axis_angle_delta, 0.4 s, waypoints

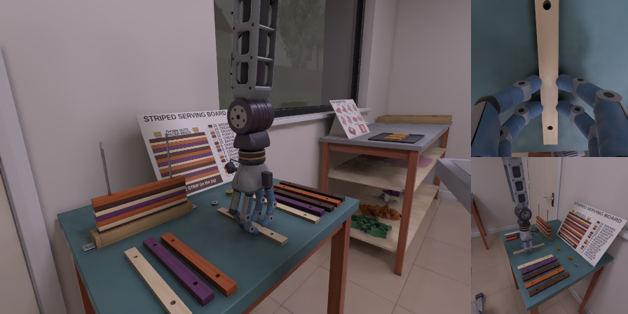R 598 -117 854, 0 0 -100, -32 -95 0, 16, tips 18 -16 146, 18 16 146, -18 16 146, -18 -16 146. Base. Camera 385 331 1132, 48 -85 -23, -87 -49 -4

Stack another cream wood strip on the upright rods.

position: 1.4 0.4 4.9; rotation: 0.04 0.01 1.00 5.7; gripper: 0.1; thumb: 0.0 1.6 -0.7; index: 0.0 -2.4 -1.1; middle: 0.0 -2.5 -1.2; ring: 0.0 2.6 -1.2
base: 0.0 0.0 0.0
